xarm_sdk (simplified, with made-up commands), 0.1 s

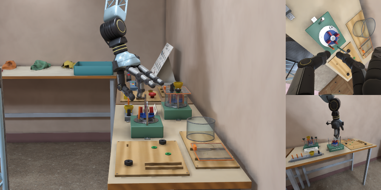R 481 -106 160, 26 -26 -93, 51 -78 36, 15, tips 0 -21 176, 30 123 159, 0 18 178, -30 124 157. Camera 5 -1648 484, 31 93 -20, 95 -31 0
arm.set_servo_cartesian([480.6, -105.8, 159.9, 159.1, -3.9, 34.8])
arm.set_gripper_position(86)
arm.move_thumb(0.0, -20.6, 176.0)
arm.move_index(30.3, 122.6, 158.9)
arm.move_middle(0.0, 18.1, 178.3)
arm.move_ring(-30.3, 124.5, 156.9)

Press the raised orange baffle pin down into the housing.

arm.set_servo_cartesian([481.2, -105.1, 154.2, 155.8, 3.7, 36.6])
arm.set_gripper_position(88)
arm.move_thumb(0.0, -20.8, 175.6)
arm.move_index(30.3, 125.6, 155.9)
arm.move_middle(0.0, 18.4, 178.4)
arm.move_ring(-30.3, 124.8, 156.6)
